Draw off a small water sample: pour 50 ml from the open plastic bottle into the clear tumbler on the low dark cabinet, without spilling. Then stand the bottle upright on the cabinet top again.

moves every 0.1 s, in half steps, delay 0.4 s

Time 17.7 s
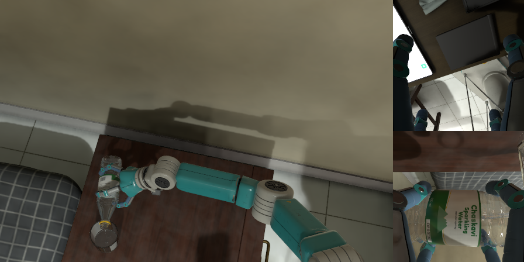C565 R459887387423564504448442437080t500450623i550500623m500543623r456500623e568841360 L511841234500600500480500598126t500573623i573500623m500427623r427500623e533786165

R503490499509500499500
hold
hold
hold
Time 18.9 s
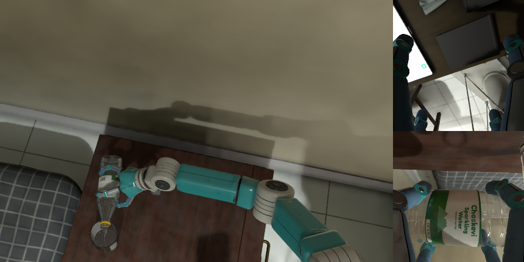C565 R459886387424564506448445435080t500450623i550500623m500543623r456500623e568841361 L511841234500600500480500598126t500573623i573500623m500427623r427500623e533786165

hold
hold
hold
hold
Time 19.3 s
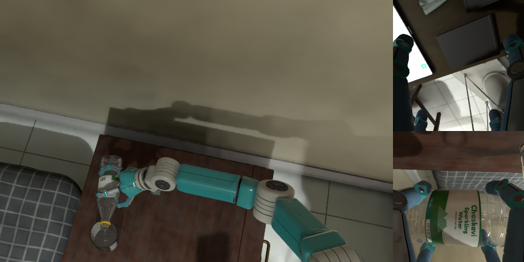C565 R459886387424564506448445435080t500450623i550500623m500543623r456500623e568841361 L511841234500600500480500598126t500573623i573500623m500427623r427500623e533786165

hold
hold
hold
hold
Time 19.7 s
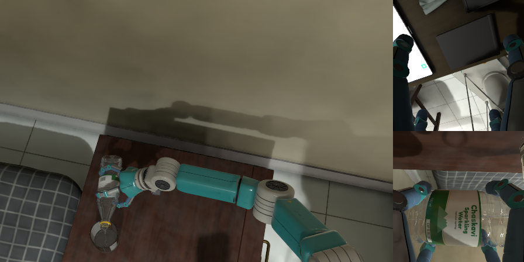C565 R459886387424564506448445435080t500450623i550500623m500543623r456500623e568841361 L511841234500600500480500598126t500573623i573500623m500427623r427500623e533786165

hold
hold
hold
hold
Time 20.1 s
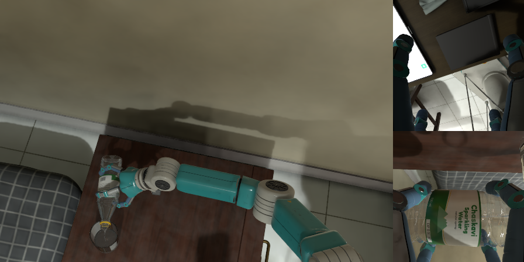C565 R459886387424564506448445435080t500450623i550500623m500543623r456500623e568841361 L511841234500600500480500598126t500573623i573500623m500427623r427500623e533786165

hold
hold
hold
hold
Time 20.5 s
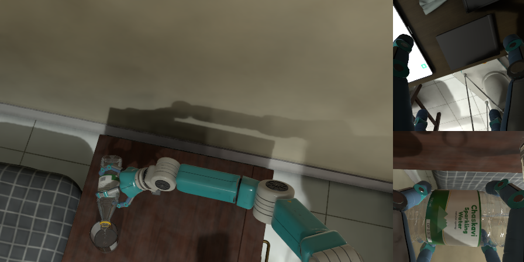C565 R459886387424564506448445435080t500450623i550500623m500543623r456500623e568841361 L511841234500600500480500598126t500573623i573500623m500427623r427500623e533786165

hold
R500496500497500501500
R502504501487500502500
R501512503477500500500
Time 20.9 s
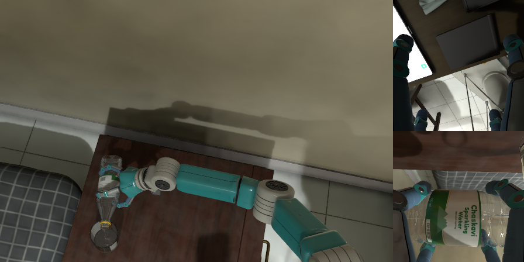C565 R459886387424564506448445435080t500450623i550500623m500543623r456500623e568841361 L511841234500600500480500598126t500573623i573500623m500427623r427500623e533786165

R501516503474500501500
R501516498471500503500
R501514496471500503500
R501508496474500501500
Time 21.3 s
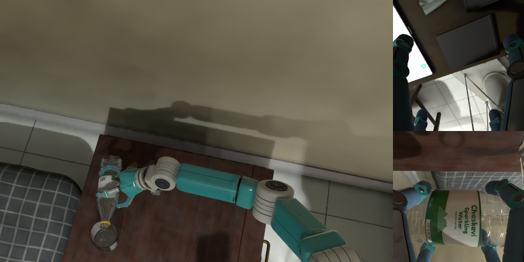C565 R459887387423564503448441438080t500450623i550500623m500543623r456500623e568840360 L511841234500600500480500598126t500573623i573500623m500427623r427500623e533786165

R501502496485500501500
hold
R502496501500500500500
hold
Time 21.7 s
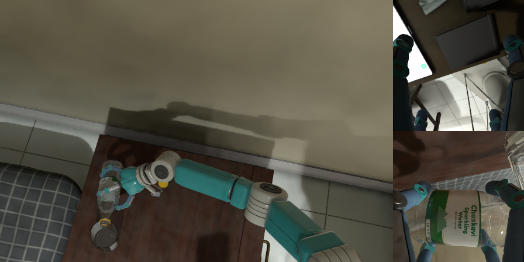C565 R459891387423562490449429452080t500450623i550500623m500543623r456500623e563840359 L511841234500600500480500598126t500573623i573500623m500427623r427500623e533786165

hold
R502494501
hold
hold
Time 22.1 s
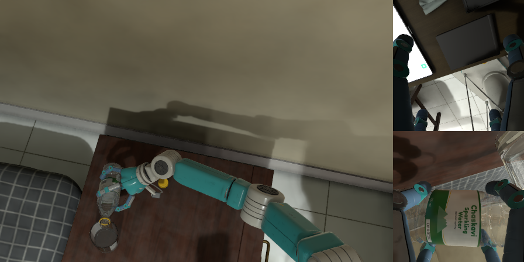C565 R459892386422561485449425457080t500450623i550500623m500543623r456500623e561840358 L511841234500600500480500598126t500573623i573500623m500427623r427500623e533786165

hold
hold
hold
hold
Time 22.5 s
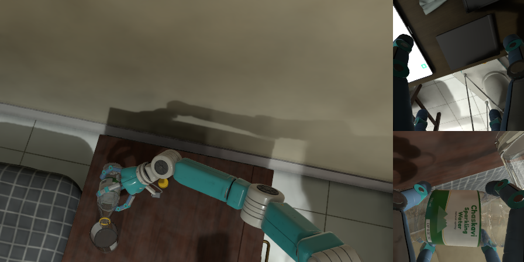C565 R459892386422561485449425457080t500450623i550500623m500543623r456500623e561840358 L511841234500600500480500598126t500573623i573500623m500427623r427500623e533786165

hold
hold
hold
R511488498485502501500
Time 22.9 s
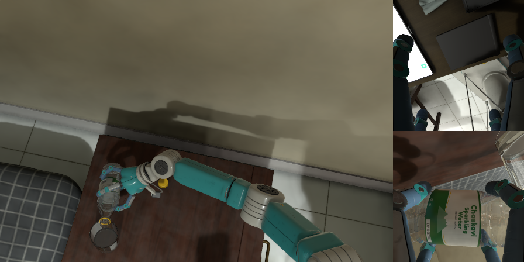C565 R459892386422561485449425457080t500450623i550500623m500543623r456500623e561840358 L511841234500600500480500598126t500573623i573500623m500427623r427500623e533786165

R522482497471504503500
R531482496465504502500
R534484493465504502500
R538484494467506503500
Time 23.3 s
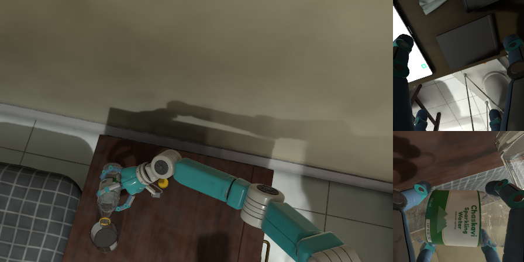C565 R459892386422561485449425457080t500450623i550500623m500543623r456500623e561840358 L511841234500600500480500598126t500573623i573500623m500427623r427500623e533786165

R541484493466506505500
R543488492464506504500
R544488490464506504500
R544488490466506505500
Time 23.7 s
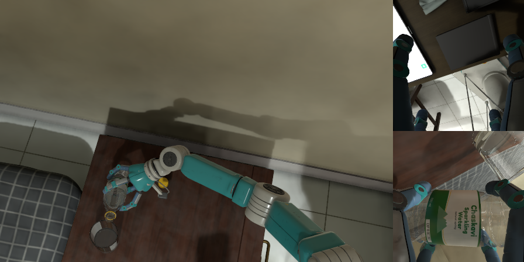C565 R465889385421555473449417478080t500450623i550500623m500543623r456500623e565841359 L511841234500600500480500598126t500573623i573500623m500427623r427500623e533786165

R546490491466506505500
R548490491466506505500
R550490490468508506500
R553494489468508508500
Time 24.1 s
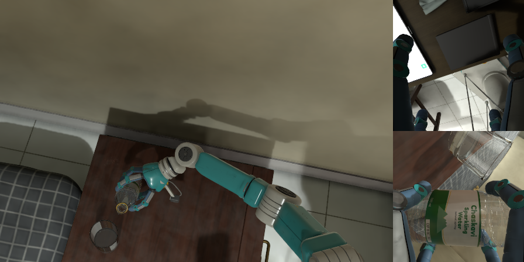C565 R474887383418544464452412503080t500450623i550500623m500543623r456500623e573844358 L511841234500600500480500598126t500573623i573500623m500427623r427500623e533786165

R555496488466508507500
R558498487466508507500
R562500486467508509500
R569510484469510510500
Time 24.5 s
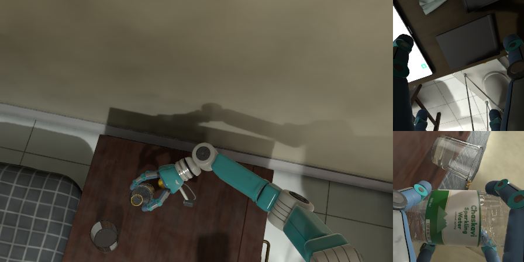C565 R484885381414531459456415528080t500450623i550500623m500543623r456500623e582848355 L511841234500600500480500598126t500573623i573500623m500427623r427500623e533786165

R569520484473512510500
R551526488483508505500
R528526493493504502500
R511518498497502501500
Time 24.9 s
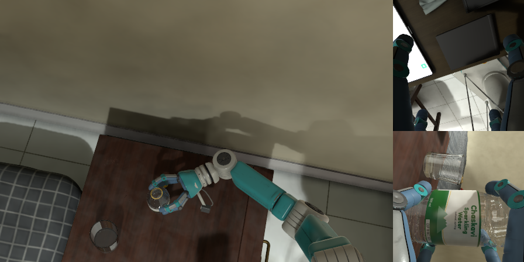C565 R497885378410515458463423551080t500450623i550500623m500543623r456500623e591853349 L511841234500600500480500598126t500573623i573500623m500427623r427500623e533786165

R505510498
hold
hold
R500496500500500500500
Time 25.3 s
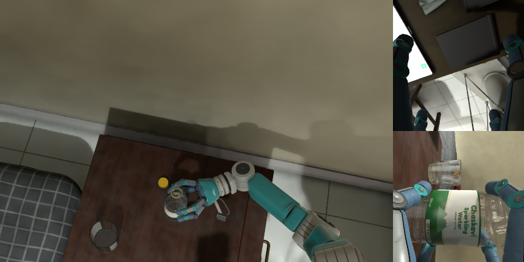C565 R508892375407506463470429564080t500450623i550500623m500543623r456500623e597856343 L511841234500600500480500598126t500573623i573500623m500427623r427500623e533786165

hold
R502498501
hold
R500496500
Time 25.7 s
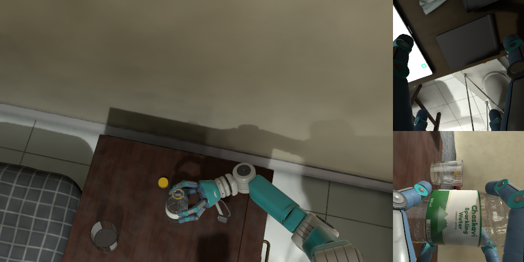C565 R508892375407505463471429564080t500450623i550500623m500543623r456500623e597856343 L512841234500600500480500598126t500573623i573500623m500427623r427500623e533786165

hold
hold
hold
Ri481500498r518500497
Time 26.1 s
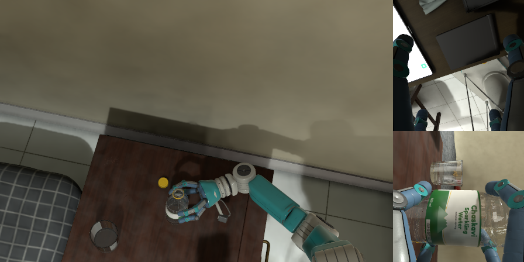C565 R508892375407505463471429564080t500450623i550500623m500543623r456500623e597856343 L512841234500600500480500598126t500573623i573500623m500427623r427500623e533786165

R502498501t500507500i491500500m500491499r509500499
Rt500499500i501500500m500500501r500500501
Rt500498500i502500500m500502500r498500500
Rt500497500i502500500m500502500r497500500
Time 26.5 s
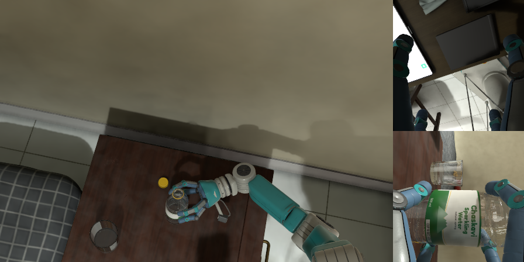C565 R508892375407505463471429564080t500450623i550500623m500543623r456500623e597856343 L511841234500600500480500598126t500573623i573500623m500427623r427500623e533786165

Rt500497500i503500500m500503499r497500499
Rt500492500i508500500m500513500r488500500
Rt500490499i511500499m500517499r485500499
Rt500492500i510500500
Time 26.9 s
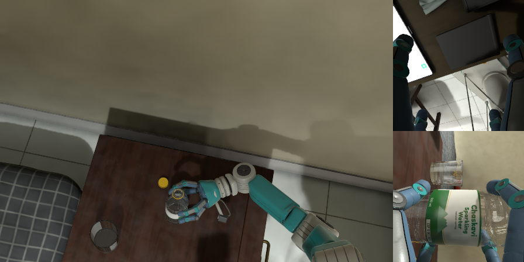C565 R508892375407505463471429564084t500448623i552500623m500545623r454500624e596856343 L511841234500600500480500598126t500573623i573500623m500427623r427500623e533786165

Rt500499500i504500500m500506500r495500500
Ri498500500
Rt500503500m500498500r502500500
Rt500501500m500499500r501500500
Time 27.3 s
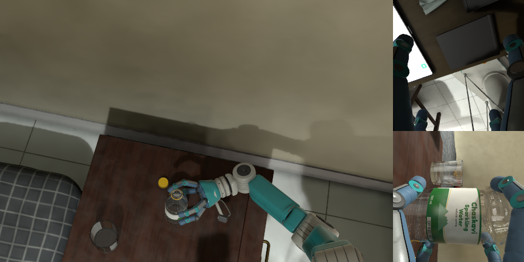C565 R508892375407505463471429564106t500439623i560500623m500557623r442500623e597856343 L511841234500600500480500598126t500573623i573500623m500427623r427500623e533786165

R504498501t500492500i508500500m500508500r492500500
R511498504t500489500i512500500m500513500r487500500
R525492509t500490500i511500500
R537484515t500494500
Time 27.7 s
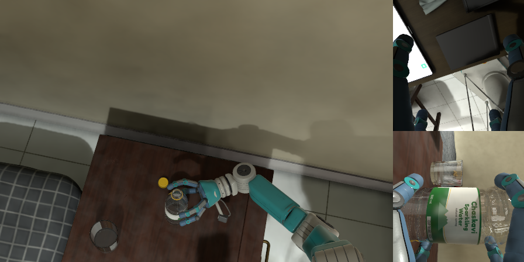C565 R508892375407505463471429564108t500440623i561500623m500560623r440500623e597856343 L511841234500600500480500598126t500573623i573500623m500427623r427500623e533786165

R546470519
R548456519
R543450515
R534450512
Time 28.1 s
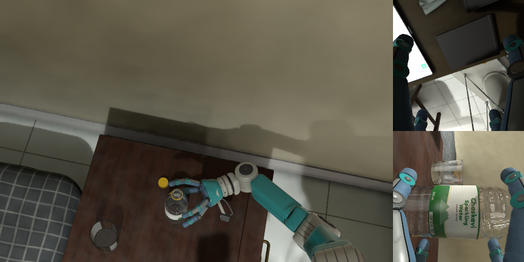C565 R510892376407505463471429564126t500430623i571500623m500571623r428500623e598856343 L511841234500600500480500598126t500573623i573500623m500427623r427500623e533786165

R523460508
R513472505
R508484503
hold
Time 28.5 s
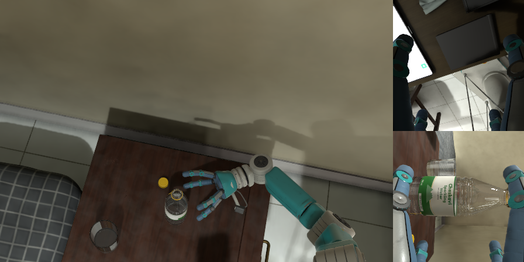C565 R520884380407505463470429564126t500427623i573500623m500573623r427500623e608854343 L512841234500600500480500598126t500573623i573500623m500427623r427500623e533786165

hold
hold
hold
hold
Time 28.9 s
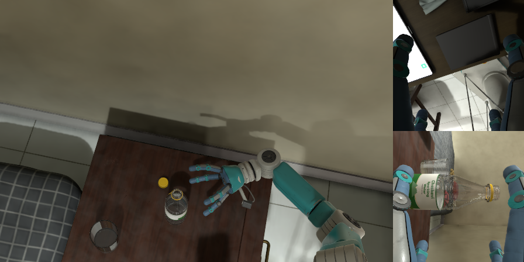C565 R524878381407505463470429564126t500427623i573500623m500573623r427500623e612852343 L511841234500600500480500598126t500573623i573500623m500427623r427500623e533786165

hold
hold
hold
hold
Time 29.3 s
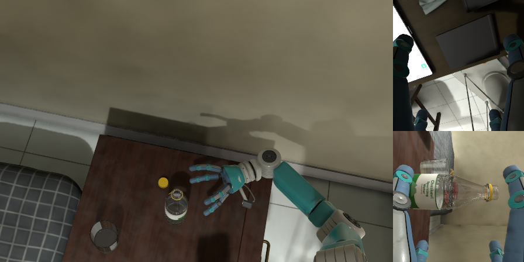C565 R524878381407505463471429564126t500427623i573500623m500573623r427500623e612852343 L512841234500600500480500598126t500573623i573500623m500427623r427500623e533786165

hold
hold
hold
hold
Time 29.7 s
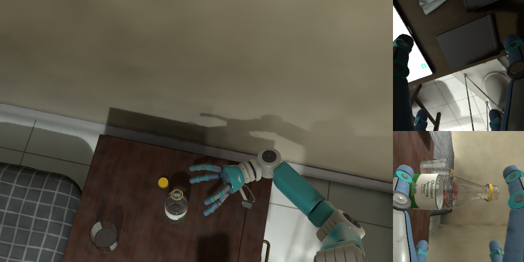C565 R524878381407505463471429564126t500427623i573500623m500573623r427500623e612852343 L512841234500600500480500598126t500573623i573500623m500427623r427500623e533786165

hold
hold
hold
hold
